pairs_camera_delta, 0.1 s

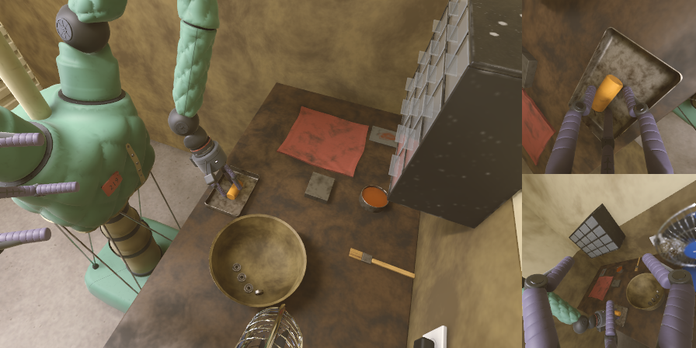R -232 14 352, 98 -9 19, 17 84 -52, 102. L -90 36 914, 43 70 57, -74 63 -22, 46. Camera 767, 2 -62 -78

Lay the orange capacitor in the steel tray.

R: rotation rx=-0.1 ry=+0.0 rz=+0.0 | L: position x=+0 y=+0 z=-1 rotation rx=+0.0 ry=+0.0 rz=+0.1 grip=+10
